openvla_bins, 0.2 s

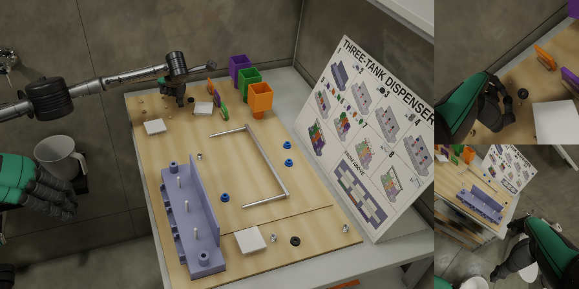R -278 97 554, 0 73 68, 96 -19 22, 96, tips 15 -12 123, 21 106 124, 4 106 125, -13 107 122, -28 104 102. L -125 -136 1210, -1 73 68, 30 65 -70, 7, tips 18 -30 107, 19 -61 108, 7 -44 67, -10 -40 59, -21 -40 53. Base. Camera 729, 0 -73 -68

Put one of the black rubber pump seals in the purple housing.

128 128 128 128 128 128 255 128 128 128 128 128 128 128 128 128 128 128 128 128 128 128 129 121 114 128 128 128 0 128 128 128 128 128 128 128 128 128 128 127 127 128 127 127 128 128 128
